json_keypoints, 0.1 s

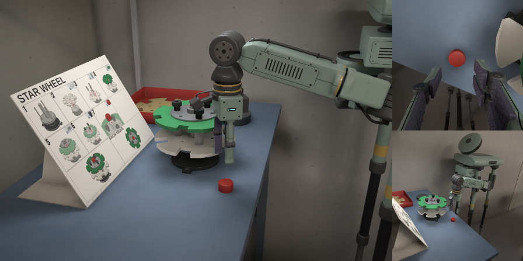R 535 376 967, 0 0 -100, 45 -89 0, 48. Base. Camera 356 1204 1380, 27 -88 -39, -96 -29 -1
{"arm": {"points": [535.2, 376.2, 1086.8, 519.8, 406.1, 966.8, 550.3, 345.6, 966.9]}, "base": [0.0, 0.0, 0.000]}

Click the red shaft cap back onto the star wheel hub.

{"arm": {"points": [535.2, 375.5, 1044.8, 519.8, 406.1, 925.0, 550.3, 345.6, 924.7]}, "base": [0.1, 0.0, 0.000]}
